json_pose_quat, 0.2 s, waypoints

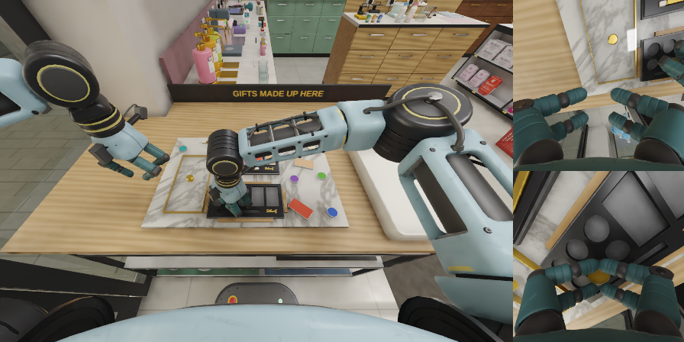R 365 75 30, 7 7 -99, -70 -71 -10, 0, tips 19 -7 109, 19 8 109, -19 10 110, -19 -9 110. L 373 262 157, 0 0 -100, -20 -98 0, 26, tips 19 21 109, 19 -21 109, -19 -21 109, -19 21 109. Base. Head 0 52. Camera 128 2 481, 61 0 -79, 0 -100 0
{"right": {"position": [0.365, 0.075, 0.030], "rotation": [0.047, -0.923, 0.381, -0.020], "gripper": 0.000, "thumb": [0.019, -0.007, 0.109], "index": [0.019, 0.008, 0.109], "middle": [-0.019, 0.010, 0.110], "ring": [-0.019, -0.009, 0.110]}, "left": {"position": [0.373, 0.262, 0.157], "rotation": [0.000, 0.995, -0.101, 0.001], "gripper": 0.026, "thumb": [0.019, 0.021, 0.109], "index": [0.019, -0.021, 0.109], "middle": [-0.019, -0.021, 0.109], "ring": [-0.019, 0.021, 0.109]}, "base": [0.000, 0.000, 0.000], "head": [-0.001, 0.909]}

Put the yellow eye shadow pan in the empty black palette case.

{"right": {"position": [0.368, 0.076, 0.023], "rotation": [0.046, -0.921, 0.387, -0.018], "index": [0.019, 0.008, 0.108], "middle": [-0.019, 0.007, 0.108], "ring": [-0.019, -0.007, 0.108]}, "left": {"rotation": [0.001, 0.995, -0.096, 0.001]}}
